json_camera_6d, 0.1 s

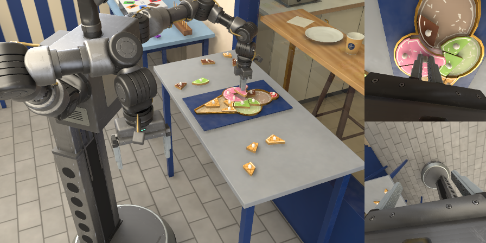R -97 91 974, 2 80 60, -95 21 -23, 110. L 294 -169 1907, 3 79 61, 20 59 -78, 13. Base. Camera 1945, -3 -79 -61
{"right": {"position": [-0.097, 0.091, 0.974], "rotation": [0.312, 0.569, -0.761, -0.950, 0.206, -0.235], "gripper": 0.110}, "left": {"position": [0.294, -0.169, 1.907], "rotation": [0.980, -0.140, 0.142, 0.197, 0.593, -0.781], "gripper": 0.013}, "base": [0.000, 0.000, 0.000]}

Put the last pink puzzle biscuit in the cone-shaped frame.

{"right": {"position": [-0.096, 0.090, 0.974], "rotation": [0.312, 0.569, -0.761, -0.950, 0.206, -0.235], "gripper": 0.110}, "left": {"position": [0.295, -0.168, 1.908], "rotation": [0.980, -0.139, 0.140, 0.196, 0.594, -0.781], "gripper": 0.012}, "base": [0.000, 0.000, 0.000]}
